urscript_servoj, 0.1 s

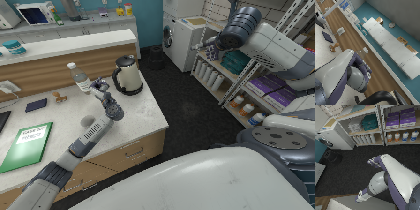R joints 52 83 -29 128 55 -93 148, 509 -421 324, 78 24 -58, 4 -94 -33, 96, tips 15 -12 123, 21 106 124, 4 106 125, -13 107 122, -28 104 102. L joints 37 18 -60 95 123 75 -9, 665 78 193, 93 -34 11, -33 -93 -14, 0, tips 21 -44 81, 17 -48 125, 7 -43 75, -10 -40 66, -22 -39 60. Torso joints 741. Base. Head -23 53. Camera 118 -29 565, 56 -23 -80, -39 -92 0
servoj([0.9090, 1.4570, -0.5101, 2.2419, 0.9620, -1.6256, 2.5899]) # right
rq_move(0) # right
set_thumb([0.015, -0.012, 0.123]) # right
set_index([0.021, 0.106, 0.124]) # right
set_middle([0.004, 0.106, 0.125]) # right
set_ring([-0.013, 0.107, 0.122]) # right
set_little([-0.028, 0.104, 0.102]) # right
servoj([0.6532, 0.3220, -1.0495, 1.6645, 2.1493, 1.3070, -0.1641]) # left
rq_move(255) # left
set_thumb([0.021, -0.044, 0.081]) # left
set_index([0.017, -0.048, 0.125]) # left
set_middle([0.007, -0.043, 0.075]) # left
set_ring([-0.010, -0.040, 0.066]) # left
set_little([-0.022, -0.039, 0.060]) # left
set_torso([0.741])
set_base([0.000, 0.000, 0.0000])
set_head([-0.3989, 0.9213])

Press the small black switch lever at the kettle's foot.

servoj([0.7158, 0.3768, -1.0553, 1.6515, 2.2235, 1.1740, -0.2340]) # left
set_thumb([0.021, -0.044, 0.080]) # left
set_index([0.017, -0.049, 0.125]) # left
set_base([0.000, 0.000, -0.0002])
